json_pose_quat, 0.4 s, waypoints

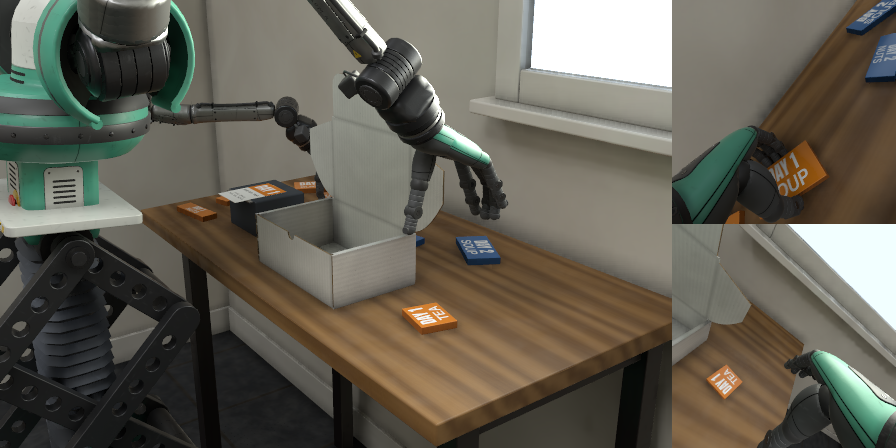R 357 -477 976, 0 0 -100, 100 1 0, 96, tips 15 -12 123, 21 106 124, 4 106 125, -13 107 122, -28 104 102. L 601 153 795, 0 0 -100, -92 40 -1, 54, tips 15 -10 125, 21 -79 126, 4 -79 125, -13 -79 122, -28 -76 109. Base. Camera -264 -1186 1298, 51 79 -33, 84 -55 -2
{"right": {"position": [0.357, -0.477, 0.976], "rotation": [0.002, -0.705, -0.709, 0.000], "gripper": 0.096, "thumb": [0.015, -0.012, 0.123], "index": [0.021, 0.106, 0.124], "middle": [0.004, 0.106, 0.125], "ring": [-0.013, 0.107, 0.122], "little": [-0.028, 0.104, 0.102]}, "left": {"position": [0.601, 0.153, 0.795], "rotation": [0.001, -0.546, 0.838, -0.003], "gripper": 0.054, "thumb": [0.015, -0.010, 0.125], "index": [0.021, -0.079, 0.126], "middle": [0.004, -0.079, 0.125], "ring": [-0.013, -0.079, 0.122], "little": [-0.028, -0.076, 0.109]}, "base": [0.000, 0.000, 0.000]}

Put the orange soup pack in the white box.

{"right": {"position": [0.359, -0.471, 0.965], "rotation": [0.002, -0.675, -0.738, 0.000]}, "left": {"position": [0.598, 0.152, 0.819], "rotation": [0.000, -0.550, 0.835, -0.001], "gripper": 0.038, "thumb": [0.016, -0.023, 0.123], "index": [0.021, -0.072, 0.125], "middle": [0.004, -0.074, 0.124], "ring": [-0.012, -0.077, 0.122], "little": [-0.028, -0.075, 0.109]}}
